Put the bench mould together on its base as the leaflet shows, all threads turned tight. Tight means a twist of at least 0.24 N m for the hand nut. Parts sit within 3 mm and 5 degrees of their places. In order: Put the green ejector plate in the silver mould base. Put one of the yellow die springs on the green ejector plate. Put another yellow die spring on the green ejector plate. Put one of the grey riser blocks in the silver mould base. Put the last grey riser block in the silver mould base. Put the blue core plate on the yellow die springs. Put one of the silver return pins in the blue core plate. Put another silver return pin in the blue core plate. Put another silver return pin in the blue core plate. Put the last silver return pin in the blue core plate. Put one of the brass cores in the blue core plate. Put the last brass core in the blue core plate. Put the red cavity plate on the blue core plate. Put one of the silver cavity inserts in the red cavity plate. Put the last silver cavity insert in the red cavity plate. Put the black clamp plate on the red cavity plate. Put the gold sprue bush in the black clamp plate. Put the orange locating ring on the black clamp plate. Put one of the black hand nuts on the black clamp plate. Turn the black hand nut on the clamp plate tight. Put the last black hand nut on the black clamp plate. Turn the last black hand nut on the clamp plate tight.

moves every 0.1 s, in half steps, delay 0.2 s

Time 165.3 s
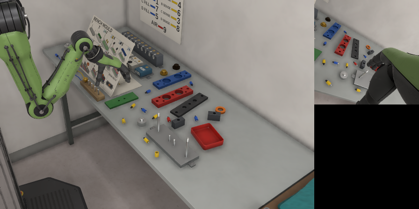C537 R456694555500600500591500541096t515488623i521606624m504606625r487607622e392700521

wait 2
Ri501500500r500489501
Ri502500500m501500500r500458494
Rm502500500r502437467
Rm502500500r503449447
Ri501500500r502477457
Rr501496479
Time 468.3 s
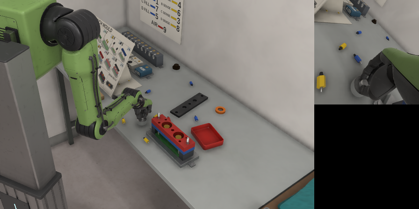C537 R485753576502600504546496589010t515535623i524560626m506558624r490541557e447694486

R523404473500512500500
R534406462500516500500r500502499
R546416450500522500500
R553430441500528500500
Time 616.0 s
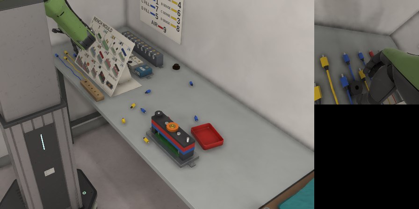C537 R388756730510599496529501596048t515516624i524578625m506578625r490540566e414695645

R500530496500488500500
R499530498500488500500
R499526498500490500500
R499520498500494500500
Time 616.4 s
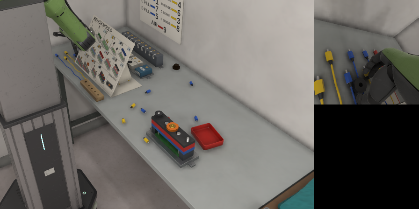C537 R388762729511599497520501598048t515516624i524578625m506578625r490540566e414696644

R499510498500496500500
R500504500
Rm500502501
Rt500504500i500496500m500497501
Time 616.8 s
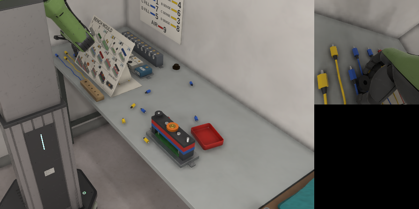C537 R387764729511599498517501598047t515516624i524578625m507576625r490540566e413696643

Rt500512500i500488500m500489500
Ri500488500m500489500
Rt500509500i500495500m500494500
Rt500501500i499498500
Rt501509497i499495498m499497498r500500498
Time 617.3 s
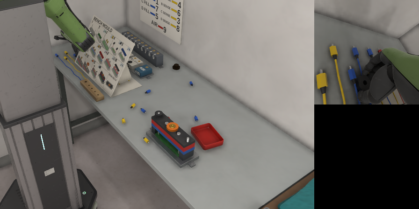C537 R388764729511599497517501598030t515523625i524569626m507567626r490540566e413696643

Rt502517495i499491497m499493496r500500497
Rt502519494i499490497m499492496
Rt502519495i498489498m500492498r500500497
Rr500500497
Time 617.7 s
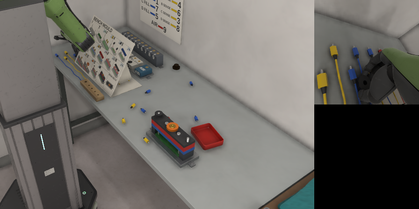C537 R388764729511599497518501598027t515525624i524569625m506566624r490541563e413696643

hold
Rm500492497r500500497
Rt502512497i499492498m500495498
R500496500r500501497
R498478501502504499500r500501497
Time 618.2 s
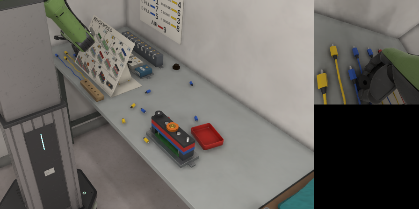C537 R388764729511599497518501598027t514525624i524569626m506566625r490541560e413696643

R498454504503510501500
R495430508506510498500
R495414510507508496500t501514497i499491498r499501499
R496404512503512493500t501516496m500494498
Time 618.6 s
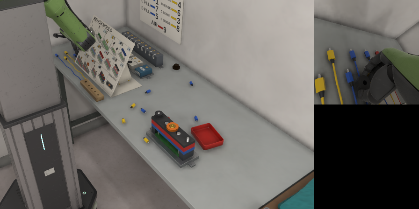C537 R387755730511599499523498597028t515525624i524569626m506566625r490542557e416694644

R497400521499520491500t501518495i499489497m500493497r500501499
R494402535498522494500t502519495
R492408548498522497500
R493416559496518498500m500493498
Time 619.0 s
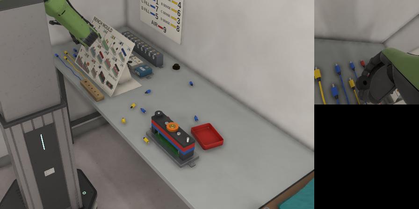C537 R387737734516599499533495594027t514525624i524569625m506566625r490543556e415691653

R492424569496514500500
R492434581495510503500
R493446585496506505500
R495462581496500505500
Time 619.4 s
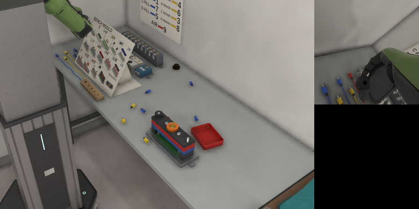C537 R385719748516599495544498590027t514525624i524569625m506566625r490543555e403685668

R496476576497496507500
R497490559499496506500
R499500539500498504500
R499502517501498502500
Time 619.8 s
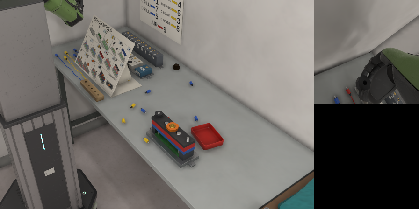C537 R383712766510599491544504590027t514525624i524569625m506566625r490543555e393676680

hold
R500500500
R500500500
hold
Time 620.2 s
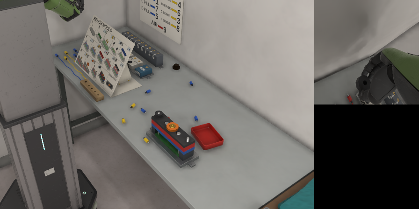C537 R383712768510599491543504590027t514525624i524569625m506566625r490543555e391674681

B500500497
B499500491
B498500483
Rt504519495i498489497 B497500476
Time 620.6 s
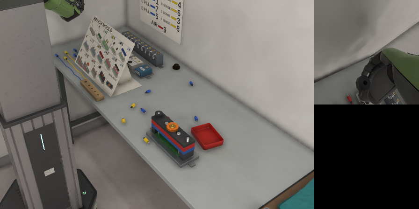C537 R386713768510599491545504589027t514525624i524569625m506566625r490543555e393675680

R503498498 B496500469
B495500463
B494500457
R500500500 B493500451
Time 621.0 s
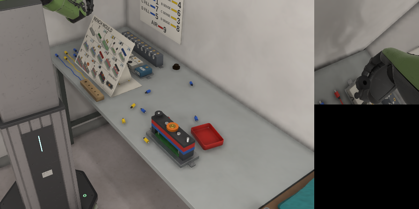C537 R407712762509599490554504584027t515525624i524569625m506566625r490543555e403675675

B493500446
B492500441
R500498500 B491500436
B491501432
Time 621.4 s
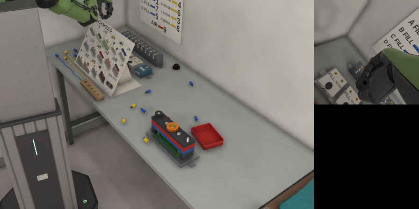C537 R440713748507599489567504574027t515525624i524569625m506566625r490543555e420675663

B491501428
R500498497 B490501425
R499498497500502500500 B489501422
B489501419
